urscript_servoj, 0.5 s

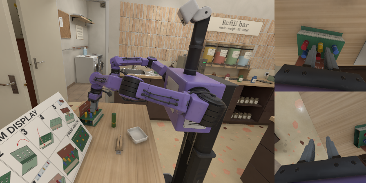R joints 122 69 62 106 -45 -108 79, 479 -346 156, 0 0 -100, 17 98 0, 34. L joints 99 -12 68 48 81 87 -158, 582 -103 81, 14 -2 -99, 17 98 1, 26. Torso joints 774. Base. Camera 349 645 512, -5 -93 -36, -100 2 9
servoj([2.1274, 1.2102, 1.0816, 1.8521, -0.7797, -1.8868, 1.3707]) # right
rq_move(163) # right
servoj([1.7290, -0.2055, 1.1854, 0.8453, 1.4155, 1.5183, -2.7533]) # left
rq_move(185) # left
set_torso([0.774])
set_base([0.000, 0.000, 0.0000])

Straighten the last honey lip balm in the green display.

servoj([2.1278, 1.2098, 1.0816, 1.8536, -0.7798, -1.8869, 1.3726]) # right
servoj([1.9308, -0.0080, 1.2498, 1.2222, 1.4290, 1.5892, -2.6296]) # left
rq_move(109) # left
set_base([0.000, 0.000, -0.0003])
